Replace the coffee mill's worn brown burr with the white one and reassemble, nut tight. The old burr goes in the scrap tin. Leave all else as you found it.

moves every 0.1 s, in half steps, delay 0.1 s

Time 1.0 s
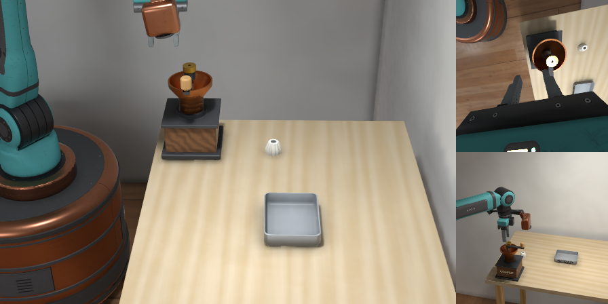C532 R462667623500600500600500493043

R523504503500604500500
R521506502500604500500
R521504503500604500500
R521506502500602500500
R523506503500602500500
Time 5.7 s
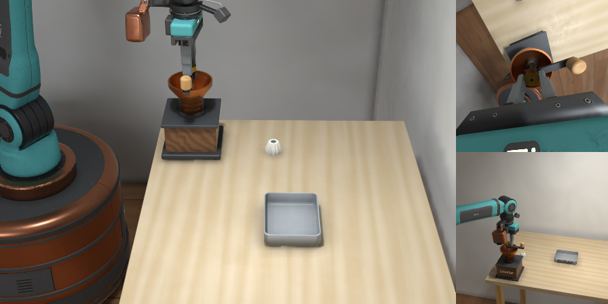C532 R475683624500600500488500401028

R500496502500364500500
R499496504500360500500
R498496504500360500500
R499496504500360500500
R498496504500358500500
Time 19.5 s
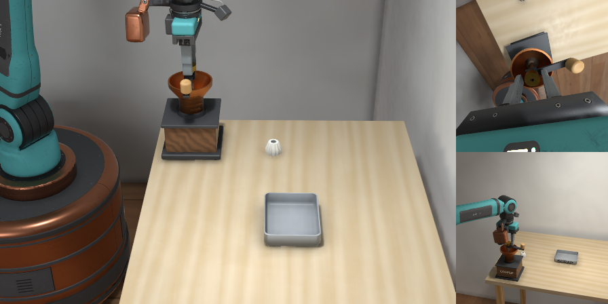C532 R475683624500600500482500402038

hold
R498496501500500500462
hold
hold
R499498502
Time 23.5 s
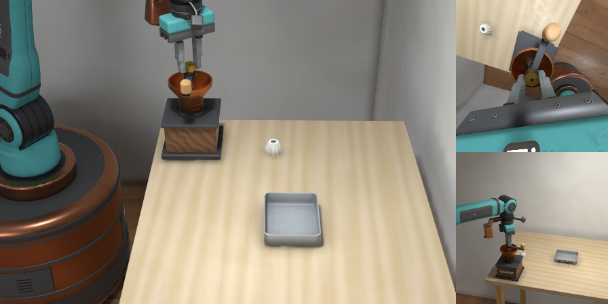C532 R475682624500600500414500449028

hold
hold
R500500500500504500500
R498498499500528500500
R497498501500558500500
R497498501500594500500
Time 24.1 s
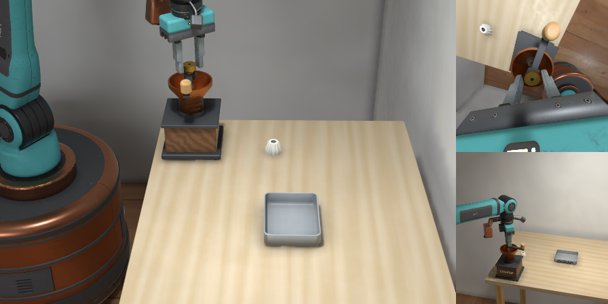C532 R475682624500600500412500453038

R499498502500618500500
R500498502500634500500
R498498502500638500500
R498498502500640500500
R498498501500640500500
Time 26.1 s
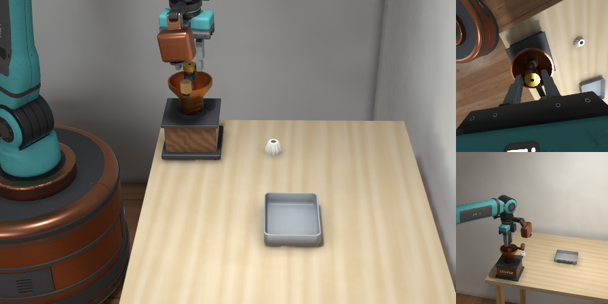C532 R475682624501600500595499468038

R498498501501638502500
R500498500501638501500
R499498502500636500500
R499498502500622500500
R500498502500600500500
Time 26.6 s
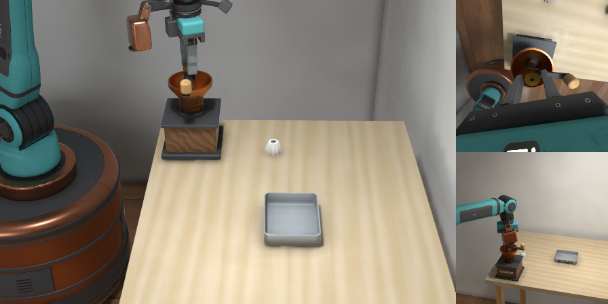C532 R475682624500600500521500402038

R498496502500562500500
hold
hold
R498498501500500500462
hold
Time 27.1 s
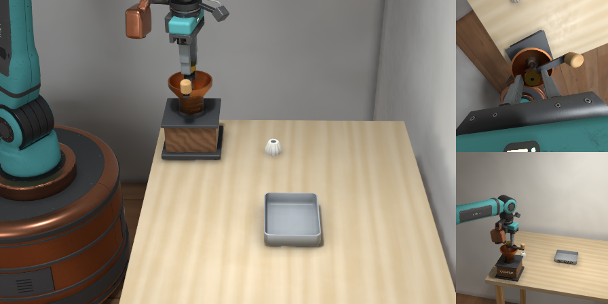C532 R475682624500600500475500403038

hold
hold
R499498502500496500500
R499498502500472500500
R499498502500442500500
R500498502500406500500
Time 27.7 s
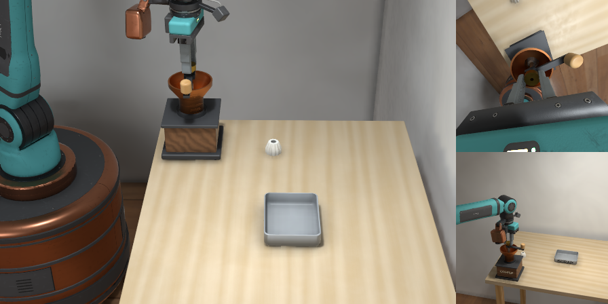C532 R475682624500600500478500402028

R500498502500380500500
R500498502500366500500
R500498502500360500500
R499498502500360500500
R498498503500360500500
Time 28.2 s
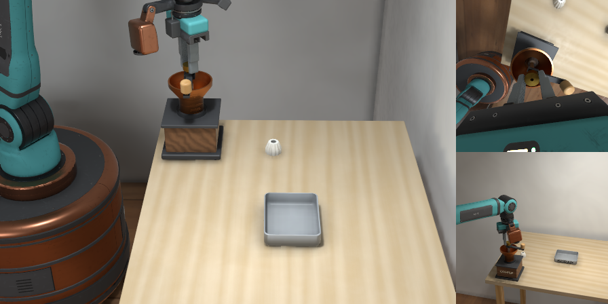C532 R475682624500600500558500419027

R497498503500360500500
R499498503500360500500
R499498503500360500500
R498498502500360500500
R498498502500360500500
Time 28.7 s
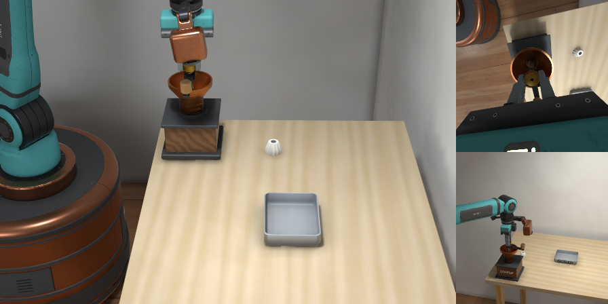C532 R475682624500600500600500510027

R499498502500360500500
R499498502500362500500
R499498502500362500500
R500498503500360500500
R499498503500360500500
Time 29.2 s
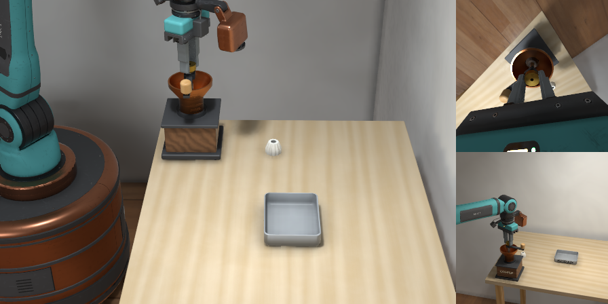C532 R475682624500600500542500591027

R499498502500360500500
R498498502500360500500
R498498502500360500500
R498498504500360500500
R498498503500362500500
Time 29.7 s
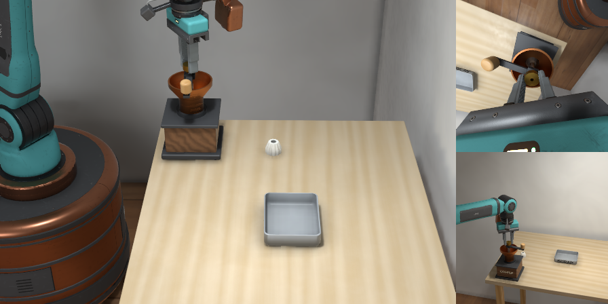C532 R475682624500600500443500582027

R498498504500360500500
R499498503500360500500
R499498503500364500500
R498498502500380500500
R498498502500402500500
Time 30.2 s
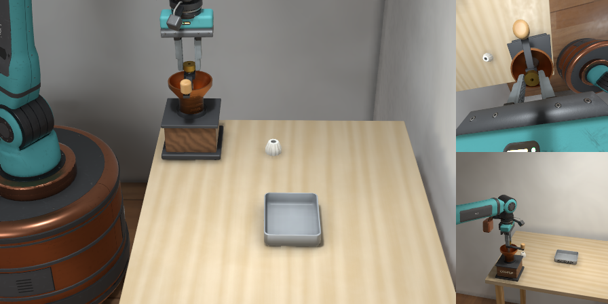C532 R475682624500600500400500493027

R499498504500438500500
R498498504500470500500
hold
hold
hold
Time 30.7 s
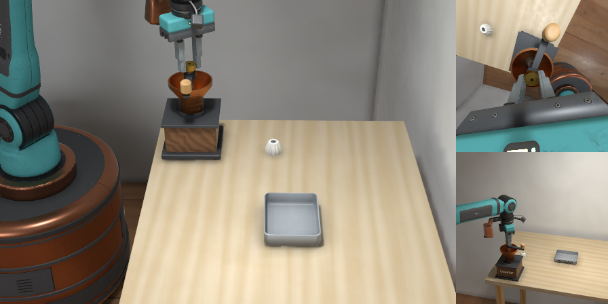C532 R475682624500600500414500449027

R499498502500500500500
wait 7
R499498502500500500511
hold
hold
hold
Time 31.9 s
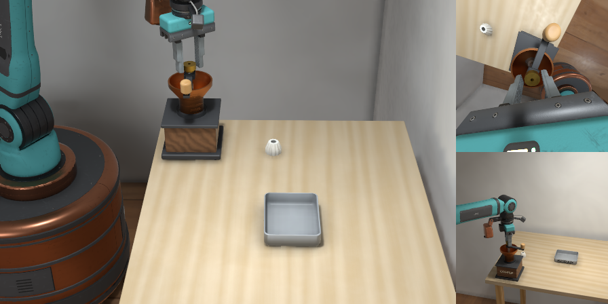C532 R475682624500600500414500449038

R497498501500506500500
R497498501500530500500
R498498503500558500500
R498496504500590500500
R499496502500612500500
R498496501501624498500
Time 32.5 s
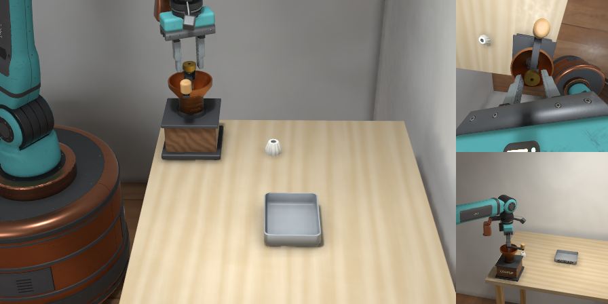C532 R475682624500600500403500475038

R498498500500628498500
R498498500500630498500
R498498501500630500500
R498498501500630500500
R498498501500628500500
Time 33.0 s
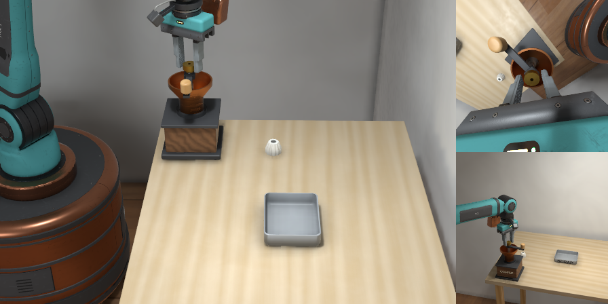C532 R475682624500600500423500564038

R499498502500628500500
R499498502500630500500
R497498501500630500500
R498496502500630498500
R498496502500628498500
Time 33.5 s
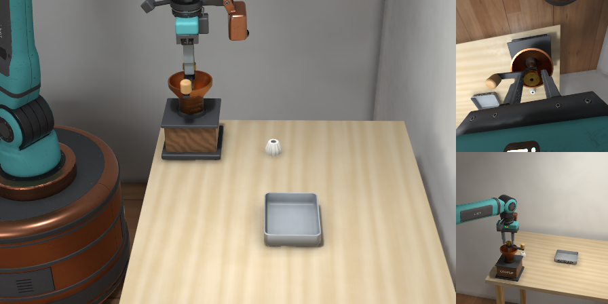C532 R475682624500600500508500600038

R499498502500628500500
R498498501498630501500
R498498501498630501500
R499498502500630500500
R499498502500628500500
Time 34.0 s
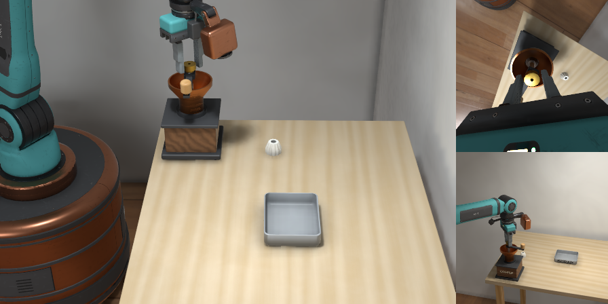C532 R475682624500600500587500550038

R499498502500628500500
R498498502500630500500
R498496502500630500500
R498496500500626500500
R500498500500610500500
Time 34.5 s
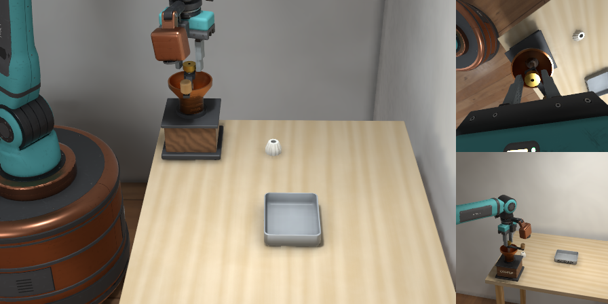C532 R475682624501600500590499457038

R498498501500588500500
R499498501500554500500
hold
hold
R499498502502500501462
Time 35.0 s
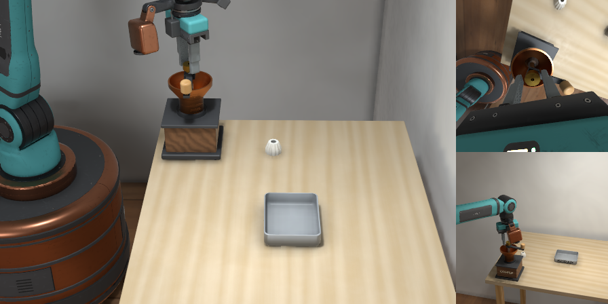C532 R475682624501600500551499414038

hold
hold
hold
R496498502500494500500
R496498502500472500500
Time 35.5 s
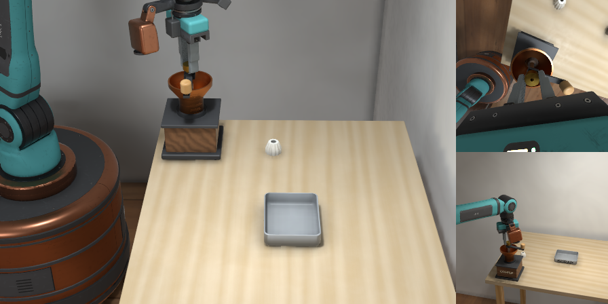C532 R475682624500600500550500414027

R496498502500442500500
R498498503500410500500
R499498502500386500500
R499498501500374500500
R498498501500370500500
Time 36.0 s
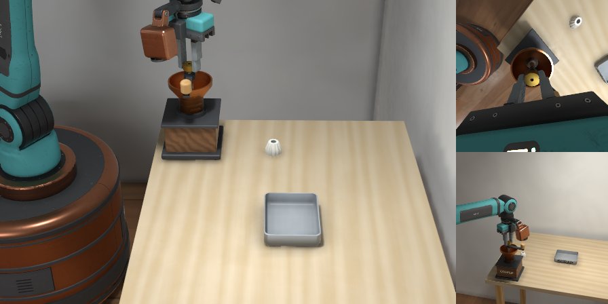C532 R475682624500600500588500452027

R498498501499370498500
R498498502500370498500
R498498502500370500500
R498498502498370500500
R499498502500372500500
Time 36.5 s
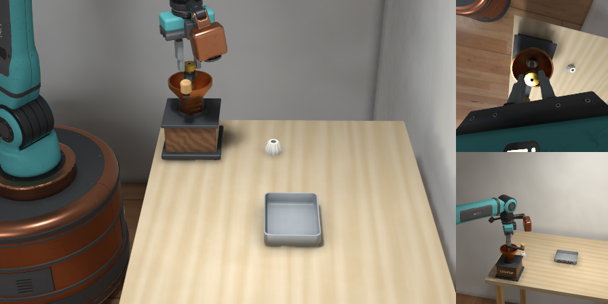C532 R475682624500600500589500545027

R499498502500372500500
R499498501500372500500
R500498503499370498500
R499498503499370498500
R499498502500370500500
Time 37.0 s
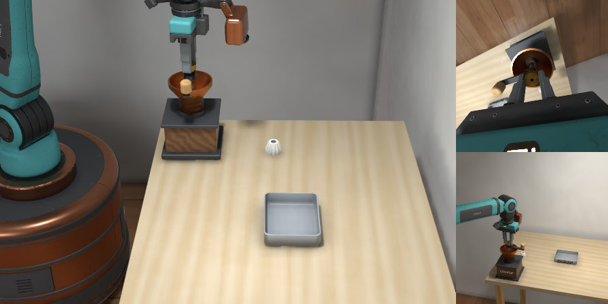C532 R475682624500600500514500599027

R500498502500370500500
R500498502500370500500
R499498502500370500500
R499498502500370500500
R499498501500372500500
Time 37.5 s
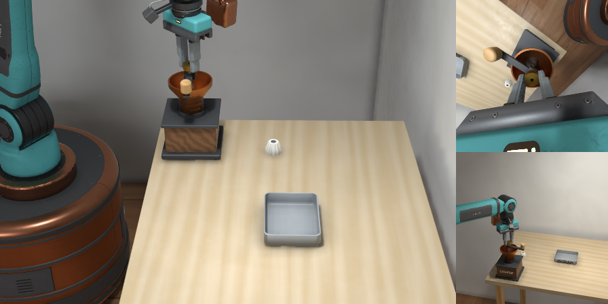C532 R475682624500600499426500567027

R500498503500372500500
R499496503500372500500
R499496502500374500500
R498496502500388502500
R498496504500412502500
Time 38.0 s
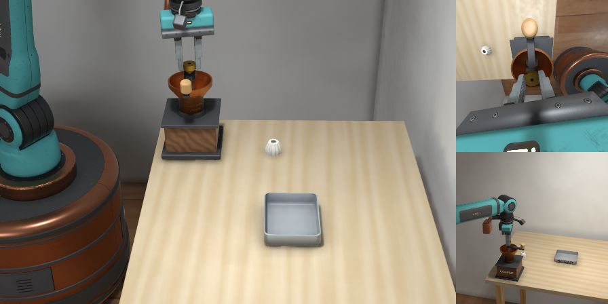C532 R475682624501600500402501479027

R499494504500446500500
R498492504
hold
hold
hold
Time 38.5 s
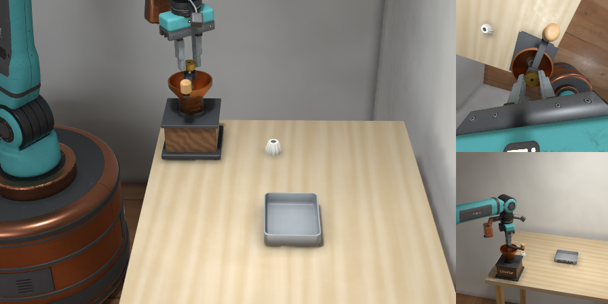C532 R475681624501600500414500449027

R499484502
R501474503
R513466505502504501500
R531472511500508500500
R562496518500516500500
R584524522500526500500
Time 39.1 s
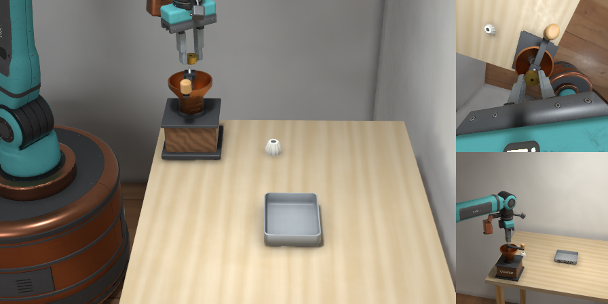C532 R477677625500600500413500451027

R597552527500534500500
R596568527500540500500
R589578526500542500500
R582582525501544498500
R577588521501546498500
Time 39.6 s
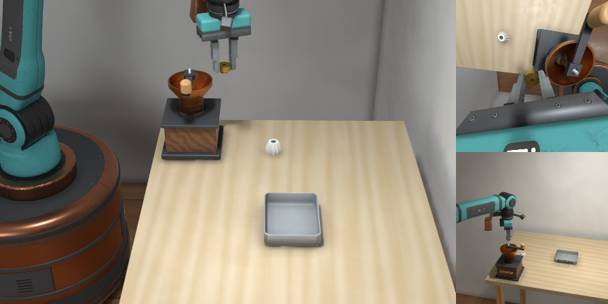C532 R496687630499600500404499473027

R571594521500546498500
R562602519500544498500
R555608516500542498500
R544612512500536498500
R535612510500530500500
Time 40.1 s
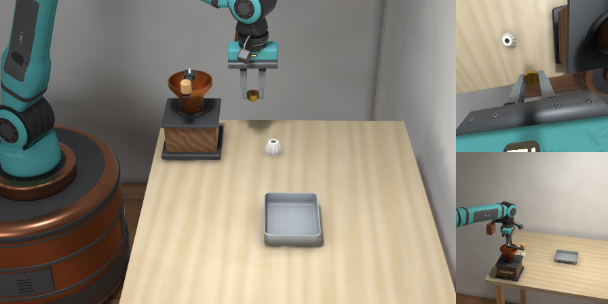C532 R512709634500600500400500506027

R519598506500518500500
R509576503
R500548502500502498500
R498526500
R498510500
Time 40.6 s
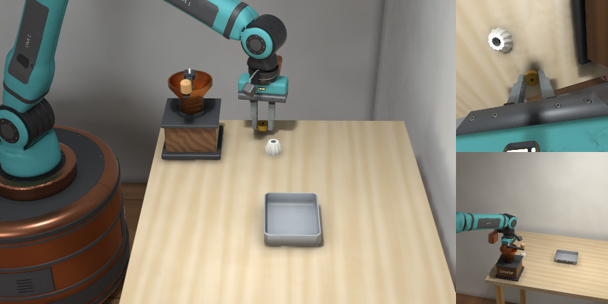C532 R517729635500600500402500520027

R498502500500500500516
hold
R498498500
hold
hold
hold
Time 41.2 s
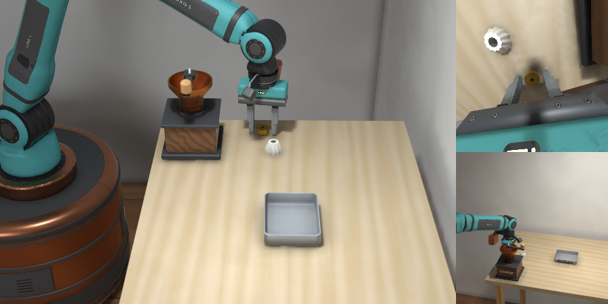C532 R517731635500600500402500520043

R498472500
R496444501
R489404498500498500500
R483380495500496500500
R470368492500494500500
R457366488500492500497
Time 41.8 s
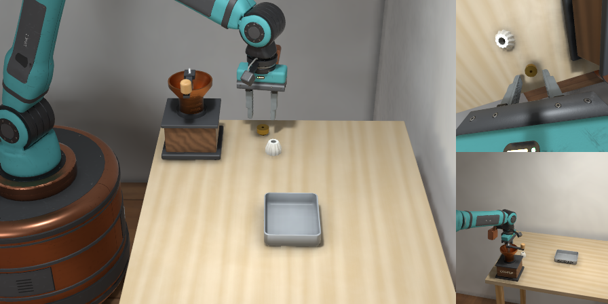C532 R515718635500600500402500519043

R440372485500490500500
R428378480500490500500
R416388479500490500500
R406396475500490500500
R396408473500490500500
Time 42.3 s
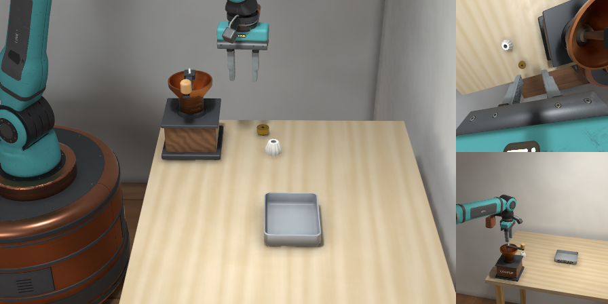C532 R503691632500600500401500513040

R390416472500492500500
R389434472500494500500
R397450472500496502500
R422476480500496502500
R453496487
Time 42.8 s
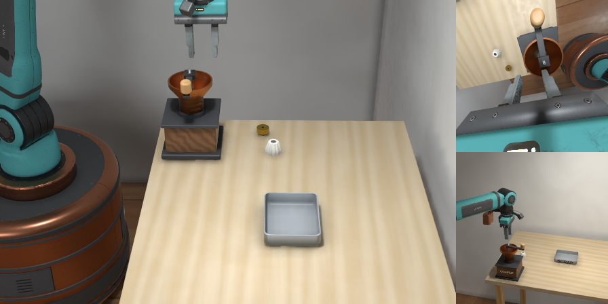C532 R481675626501600500400501507040

hold
hold
hold
R498498502
hold
hold
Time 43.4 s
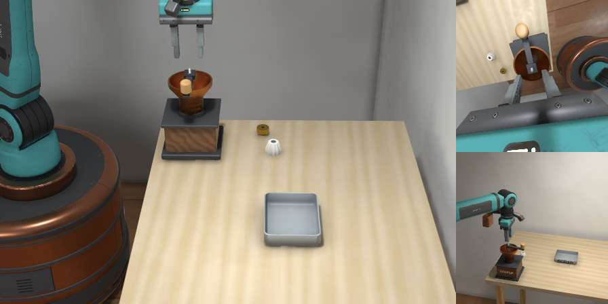C532 R475675624500600500400500506040

hold
R498510502
R498524502
R500536502
R500538502
R498538502
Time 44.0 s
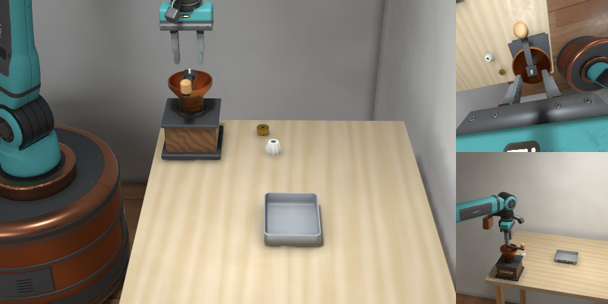C532 R475679624500600500400500506040

R498534500
R498528500
R498520500
R498510502
hold
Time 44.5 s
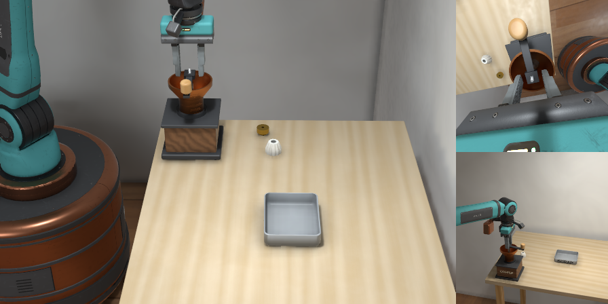C532 R475686624500600500400500506040

hold
R500498502500500500460
hold
hold
R498498500
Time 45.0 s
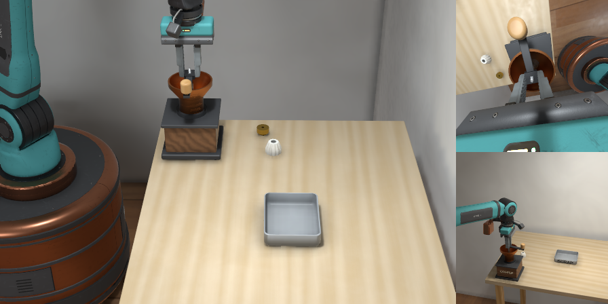C532 R475686624500600500400500506023

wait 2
R498488500
R498476500
R500454500
R506442496498502500500
R527456483498508500500
R550482467498516500500
